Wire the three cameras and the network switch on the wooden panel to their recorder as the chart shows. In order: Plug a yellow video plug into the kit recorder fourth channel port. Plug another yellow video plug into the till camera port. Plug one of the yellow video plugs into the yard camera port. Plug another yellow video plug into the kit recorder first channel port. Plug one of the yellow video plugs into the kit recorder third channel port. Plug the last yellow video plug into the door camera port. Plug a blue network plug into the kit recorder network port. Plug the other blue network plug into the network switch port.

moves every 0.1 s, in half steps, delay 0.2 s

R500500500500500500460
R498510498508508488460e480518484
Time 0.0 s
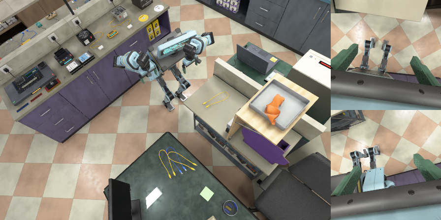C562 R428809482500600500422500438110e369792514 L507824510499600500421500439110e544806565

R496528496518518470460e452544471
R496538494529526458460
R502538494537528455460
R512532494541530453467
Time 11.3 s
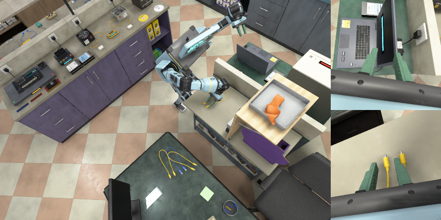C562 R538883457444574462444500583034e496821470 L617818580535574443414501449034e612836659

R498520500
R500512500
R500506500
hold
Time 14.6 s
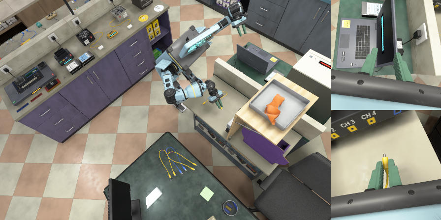C562 R563869441541576449422500438012e466834453 L617818580535574443414501449034e612836659

R539518463e528508502
R537520461e530506504
R537520461e532510504
R533520464e528510504
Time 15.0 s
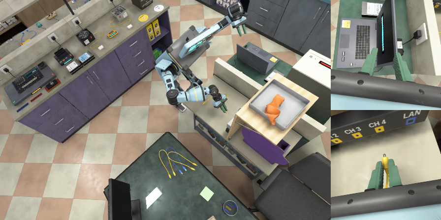C562 R570872434545576453427500431012e470837453 L617818580535574443414501448034e612836659

R528516470e528510504
R522510476
R514506484
R506502492
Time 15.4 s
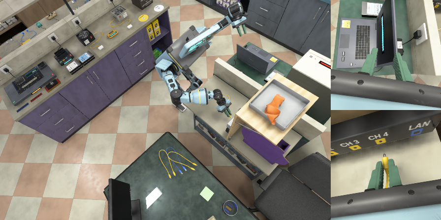C562 R578877425545576453427501432012e477839454 L617818580535575443414501448034e612836659

hold
R500500500
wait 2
R504498498500498500500
R510498494
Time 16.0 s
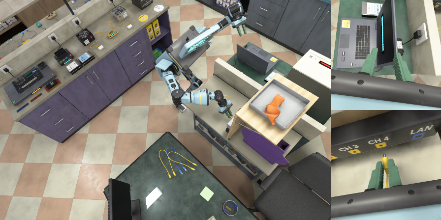C562 R580877424545576452427501432012e479840455 L617818580535574443414501449034e612836659

R514498490
R516498488500498500500
R512498492
R506500496
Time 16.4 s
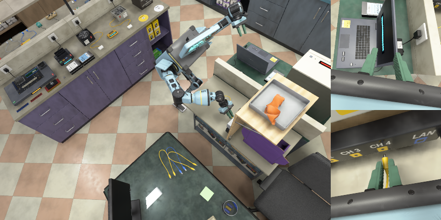C562 R582877422545576453428500431012e480840455 L617818580535574443414501448034e612836659

hold
R500500498
hold
hold
hold
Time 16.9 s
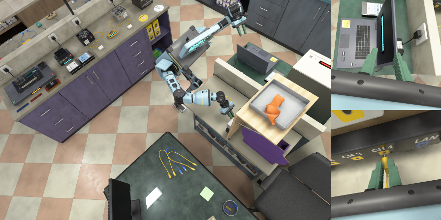C562 R583877421546576453428501430012e482841456 L617818580535574443414501449034e612836659

R502500498
R504500494
R506500492
R508498490
R510498488
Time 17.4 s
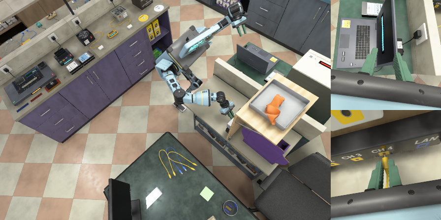C562 R584877420546576453428501430012e483841456 L617818580535574443414501449034e612836659

R512498486
R514498484
R514496482
R512496486
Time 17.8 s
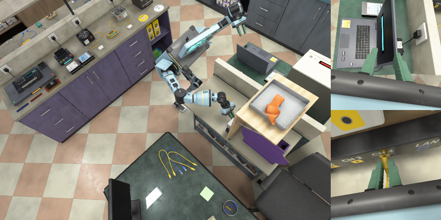C562 R585876420545577454428501430012e485841456 L617818581535574443414501449034e612836659

hold
hold
hold
R504500494
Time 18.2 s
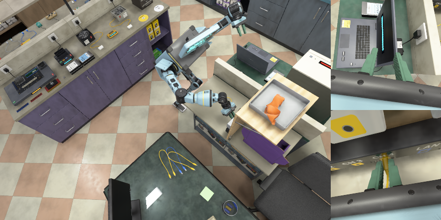C562 R586876419545577455428500430012e486842457 L617818581535574443414501449034e612836659

R498502500
R498502502498500498500
hold
hold
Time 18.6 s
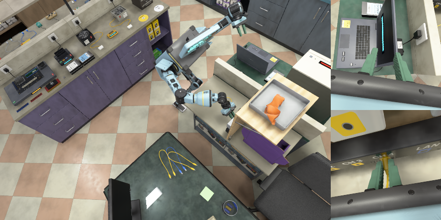C562 R586876419546576453428501430012e485842456 L617818580535574443414501448034e612836659

R500502500500500500522
hold
hold
hold
hold
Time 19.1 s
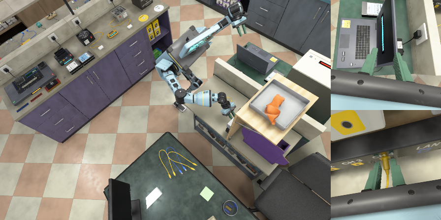C562 R586876419546576453428501431020e485842456 L617818580535574443414501449034e612836659

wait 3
R500498500
R498494502
R494486506
R486478514e484478500
R478468524500502500500e478476498
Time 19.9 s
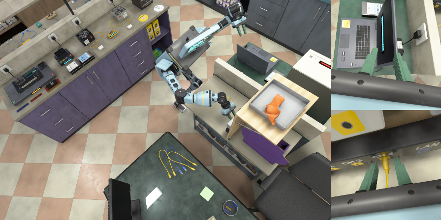C562 R585876419546576453428501431034e485842456 L617818580535574443414501449034e612836659

R470462532500508500500e476476498
R463464537500516500500e478474500
R455472543500528502500e482472504
R451480551500538500500e490468508
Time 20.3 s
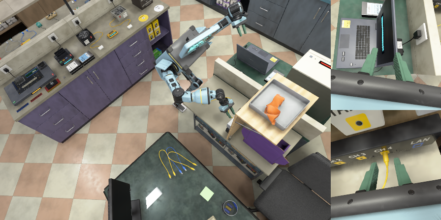C562 R581870424545575452426501432034e480837456 L617818580535574443414501449034e612836659

R445486555500548500500e498466512
R441490557500552502500
R441490561500552502500
R441492563502554502500
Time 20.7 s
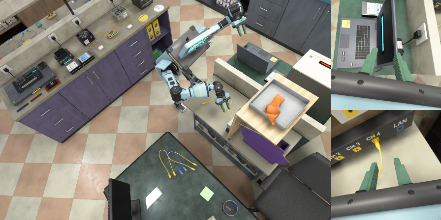C562 R572865433533575443413500450034e477830457 L617818580535574443414501449034e612836659

R443492561502556500500e524474520
R447494557500554500500
R453496549500554502500
R461500541500556502500e536484525 L500500500
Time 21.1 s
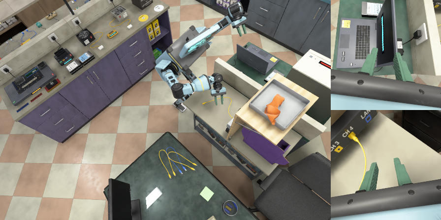C562 R557863447505575434400500493034e481825461 L617818580535574443414501448034e612836659

R471502534500554502500e536474531
R476502528500554502500e533470535
R478504526502554502500e529466538
R480504528500554500500e527466540
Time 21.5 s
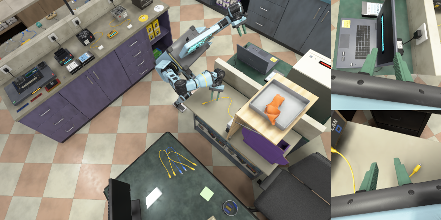C562 R548862456478575437406500533034e488821466 L617818580535575443414501448034e612836659

R482502528500552500500e525468540
R480504528500552500500e523472536
R480506528500550500500e520478532
R482512526500546500500e516488522
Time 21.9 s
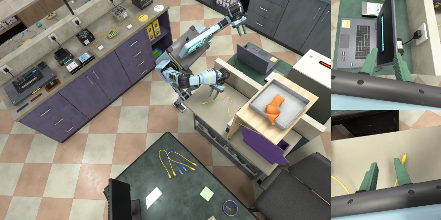C562 R544863462454574451427500568034e494814474 L617818580535574443414501448034e612836659

R484522520500540500500e512504506
R486532514500528500500e508512494
R490544506500516502500e502518488
R492542502500508500500e504516488
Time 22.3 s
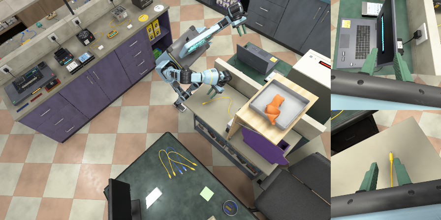C562 R540866467440574469454500589034e497811479 L617818581535574443414501448034e612836659

R496534500e502512492
R498518500
R498508500
hold
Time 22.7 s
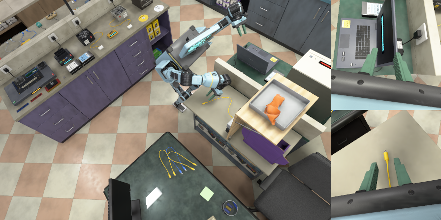C562 R538874468438574474462500592034e498814477 L617818580535574443414501448034e612836659

hold
hold
R496506498
R488514494
R478524488
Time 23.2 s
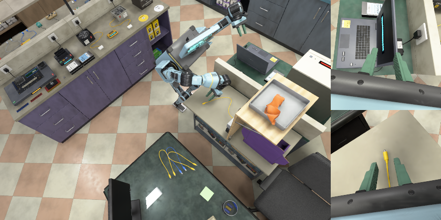C562 R538875468438574474461500592034e498815476 L617818580535574443414501449034e612836659

R472532486
R472536486502498500500
R476534488
R484530494
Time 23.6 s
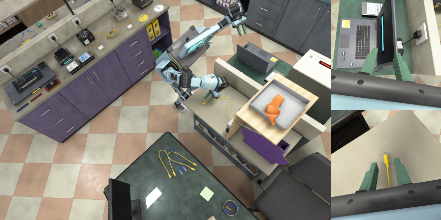C562 R533880466438574474461500592034e495816473 L617818580535574443414501449034e612836659

R494526498
R500518500
R500512500
R500506500
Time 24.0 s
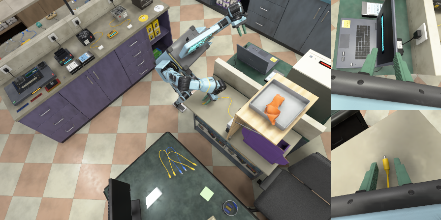C562 R530887464438574474461499592034e493819470 L617818580535574443414501449034e612836659

hold
R500500500500500500466
hold
hold
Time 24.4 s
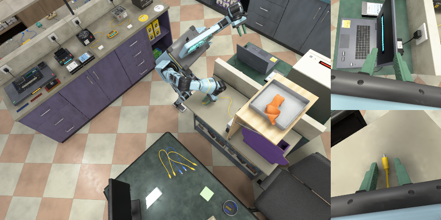C562 R530889464438574474461499592034e494819470 L617818580535574443414501449034e612836659

hold
hold
hold
hold
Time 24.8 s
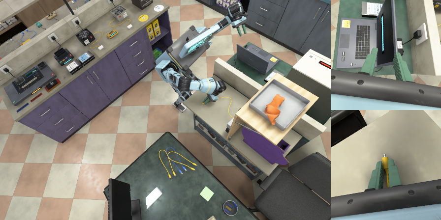C562 R530889464438574474461499592012e493819470 L617818580535574443414501449034e612836659

hold
R500488500
R500474500
R504460500500494500500e494476512
R508452500500486500500
R516446500500476500500
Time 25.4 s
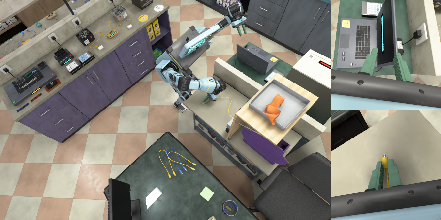C562 R530885464438574474460499592012e493818470 L617818580535574443414501449034e612836659

R524448500500466500500
R530452500498456500500
R532456500498450500500
R536458501500448500500
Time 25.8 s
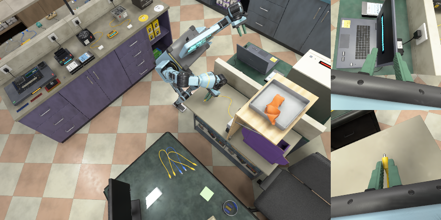C562 R534874464445574462442499581012e492812474 L617818580535574443414501448034e612836659

R536458503500450498500
R536458503500448498500
R536460503500448500500e482496494
R540460503500450500500e484504488
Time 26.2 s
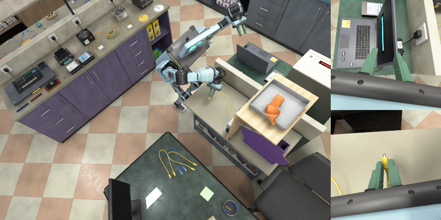C562 R542864465465575443415500553012e489808476 L617818580535574443414501448034e612836659

R542462501500450500500e484504488
R546464499500450500500e484502490
R552466497500448500500e488512484
R556468493500448500500e494528474
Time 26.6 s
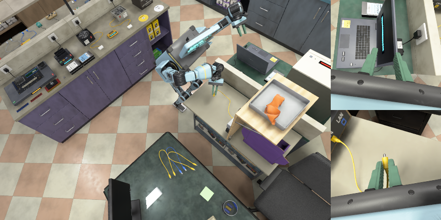C562 R550856465488575435401500517012e486807475 L617818580535574443414501449034e612836659

R560472489500448500500e498536470
R562474489500448500500e500534474
R564474489500448498500e504536476
R564474489500450498500e508542476
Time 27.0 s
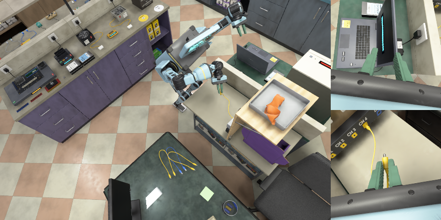C562 R563849463514575436403499478012e485812470 L617818580535574443414501449034e612836659

R562476489500452500500e510538482
R558482485500456500500
R554488483500464498500
R548498477500478498500
